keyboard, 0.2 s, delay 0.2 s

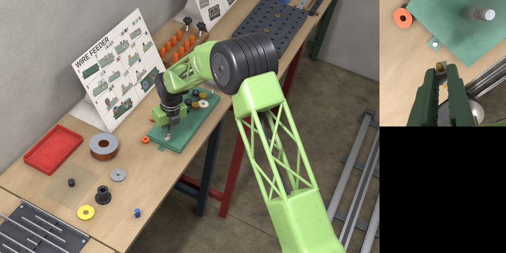R 38 1268 1158, -1 100 0, 86 0 52, 13. Base. Camera 1352, 7 72 69, 100 -9 0

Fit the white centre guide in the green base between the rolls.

> d11 r19 w27 e6 x13
